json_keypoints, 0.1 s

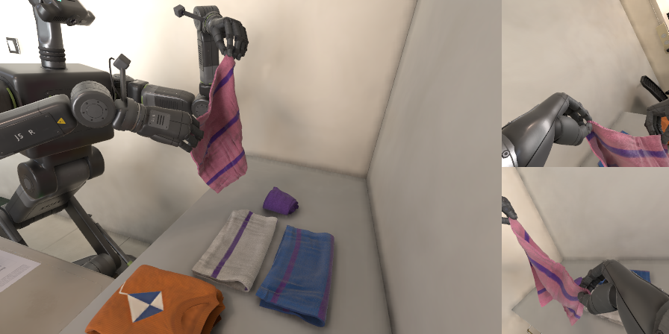R 544 -3 1101, -16 82 -55, 96 26 10, 0, tips 17 42 123, 22 57 125, 4 57 125, -13 52 122, -28 54 109. L 544 160 1284, 45 -38 -81, -76 31 -57, 0, tips 17 -46 122, 22 -61 126, 4 -51 123, -13 -51 122, -28 -53 109. Base. Camera 954 -517 1304, -38 83 -40, 89 45 9
{"right": {"points": [563.5, -101.4, 1167.6, 534.8, -5.7, 1100.3, 554.0, -0.6, 1102.4], "thumb": [17.0, 42.2, 123.0], "index": [22.2, 57.1, 125.3], "middle": [4.5, 57.0, 124.8], "ring": [-12.7, 51.8, 121.9], "little": [-27.5, 53.9, 108.8]}, "left": {"points": [490.5, 205.7, 1380.6, 536.6, 163.0, 1277.9, 551.8, 156.8, 1289.3], "thumb": [16.9, -46.1, 122.2], "index": [22.0, -60.6, 126.4], "middle": [3.9, -51.3, 122.9], "ring": [-12.7, -50.7, 121.9], "little": [-27.6, -52.6, 109.1]}, "base": [0.0, 0.0, 0.000]}

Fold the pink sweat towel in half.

{"right": {"points": [556.3, -113.9, 1183.0, 533.2, -21.7, 1109.0, 552.5, -16.9, 1111.6], "thumb": [18.0, 60.3, 115.1], "index": [20.7, 44.4, 120.1], "middle": [4.7, 51.7, 122.4], "ring": [-12.7, 52.6, 121.9], "little": [-27.9, 54.2, 108.8]}, "left": {"points": [484.5, 203.8, 1372.6, 529.3, 162.4, 1268.8, 545.2, 157.1, 1279.7], "thumb": [17.8, -61.8, 114.6], "index": [20.4, -43.9, 120.2], "middle": [3.9, -51.1, 122.8], "ring": [-12.7, -50.6, 121.9], "little": [-27.6, -52.5, 109.1]}, "base": [0.1, 0.0, 0.000]}
